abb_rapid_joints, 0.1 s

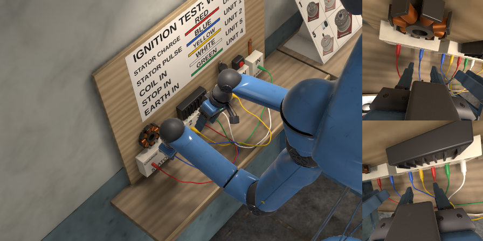R joints -27 21 88 3 -86 30, 583 55 990, 34 23 -91, 0 -97 -25, 53. L joints 5 15 99 16 -95 1, 585 200 990, 33 -24 -91, -1 -97 25, 45. Torso joints 780. Base. Camera -299 869 2397, 51 -41 -75, -73 -67 -12
T_ROB_R: MoveAbsJ [-27.0,21.5,88.5,3.2,-85.7,29.8], vmax, fine, tool0;
T_ROB_R: g_MoveTo 53.4;
T_ROB_L: MoveAbsJ [4.9,14.5,98.9,15.5,-94.6,0.9], vmax, fine, tool0;
T_ROB_L: g_MoveTo 44.8;
Set_torso [779.9];
Set_base [0.0,0.0,0.0];

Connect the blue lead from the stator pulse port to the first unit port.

T_ROB_R: MoveAbsJ [-24.2,15.2,99.4,0.5,-88.1,26.3], vmax, fine, tool0;
T_ROB_R: g_MoveTo 93.4;
T_ROB_L: MoveAbsJ [2.0,10.1,106.5,11.5,-93.2,2.5], vmax, fine, tool0;
T_ROB_L: g_MoveTo 84.8;
Set_base [0.0,-0.1,0.0];
